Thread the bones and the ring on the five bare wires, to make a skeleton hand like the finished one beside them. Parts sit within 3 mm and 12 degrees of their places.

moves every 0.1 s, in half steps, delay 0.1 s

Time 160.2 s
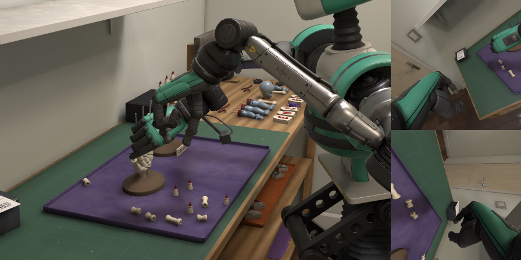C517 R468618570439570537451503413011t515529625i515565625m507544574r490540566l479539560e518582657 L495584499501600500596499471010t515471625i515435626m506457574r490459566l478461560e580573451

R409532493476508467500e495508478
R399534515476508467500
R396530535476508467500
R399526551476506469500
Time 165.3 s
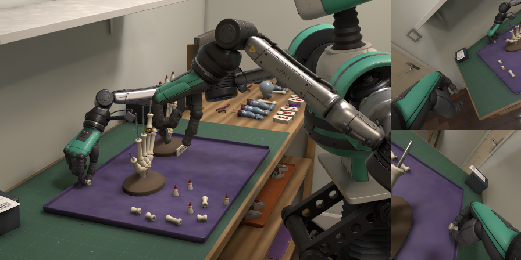C517 R432651615500600500450500413001t515535624i516558626m507544566r490540558l479540553e522595657 L494584499501600500596499471010t515471625i515435626m506457574r490459566l478461560e580573451

R498428492504502502500t501504499i501497499r500502499l500501499
R499404482512502505500m500500501r500502501l500500501
R503394472518500509500i500497499r500501502
R514404463523498515500m500500503l500500502
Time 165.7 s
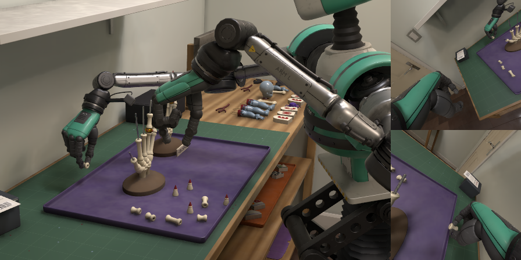C517 R431637613497600506449504414002t515535624i516559626m507544565r490542558l478541553e521590659 L495584499501600500596499471010t515471625i515435626m506457574r490459566l478461560e580573451

R526424459523494521500i500495498e503462528
R532446460523488525500t501505499m500500501
R534464464525486527500t501506498i501494498m500500499r500500499l501500499
R533482470527484525500t501508498i501494498m500500498
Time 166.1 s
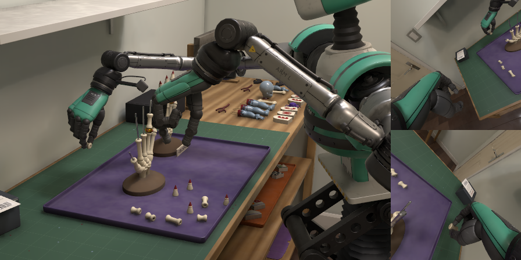C517 R436622605479595524453512412002t515534624i516558625m507544567r490542559l478541554e522582665 L495584499501600500596499471010t515471625i515435626m506457574r490459566l478461560e581573451

R531490476529484525500i501493498m500500497r500501498l500501498
R529498480529484525500t501508498r500501498
R527500485529484525500m500501498
R525504487529486523500r500500498l500500499
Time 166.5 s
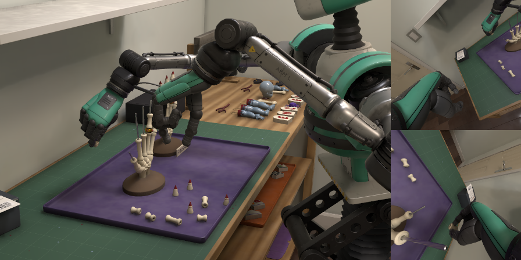C517 R442620601459582539460522411001t515535624i516558625m507545564r490543557l478542552e523580668 L495584499501600500596499471010t515471625i515435626m506457574r490459566l478461560e581573451

R525506487529486523500
R525508487529486525500t501507498i501494498
R525506487529486525500t501506498i501495498
R525506487529486525500t501507498i501494498m500499500r500500501
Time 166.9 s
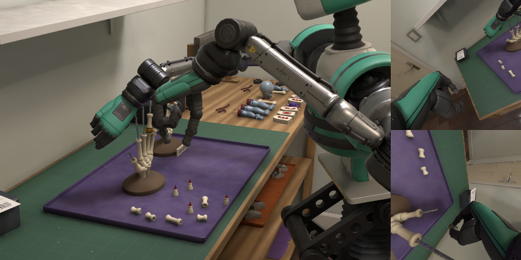C517 R446621599442565550464534413002t515535624i516558625m507545564r490542556l478542551e523580668 L495584499501600500596499471010t515471625i515435626m506457574r490459566l478461560e581573451

R527504485529488525500t501508498i501493498
R529502482531490526500t501507498i501494498
R529500480531490526500t501506498l501500501e491494484
R529500482531490526500t501507498m499500501
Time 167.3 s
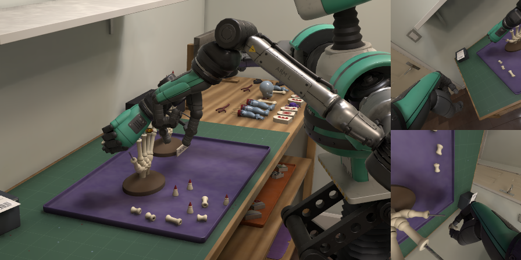C517 R451621596428541556463546419001t515535624i516558625m507545564r490542557l478542551e522580666 L495584499501600500596499471010t515471625i515435626m506457574r490459566l478461560e581573451

R531500482529490527500t501508498i501493498
R533504482529490525500m500500499
R531504484531490524500r499501499l500500499
R531504484531490526500
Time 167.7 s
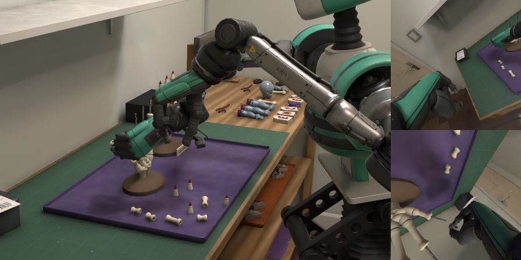C517 R457620593419515556460555427001t515535624i516558625m507545563r490543557l478542552e520580662 L495584499501600500596499471010t515471625i515435626m506457574r490459566l478461560e581573451

R529504484529490527500i501494498
R529506488525490523500i501493498
R526508493523492517500t502507498i501494498
R514510501517494511500t501504499i500496499m500500501r500499501l501500501
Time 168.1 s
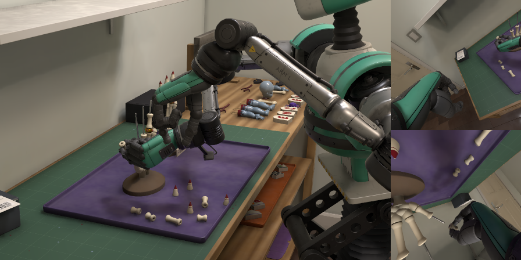C517 R463620590414491551455561435001t515535624i516558625m507545563r489543556l478542551e519582658 L495584499501600500596499471010t515471625i515435626m506457574r490459566l478461560e581573451

R503512510510498507500i500497499m500500503r500499502l501499502e498494500
R497508510m500499504r500499503l501499503e500496504
R498502504500500502500e500498502
hold
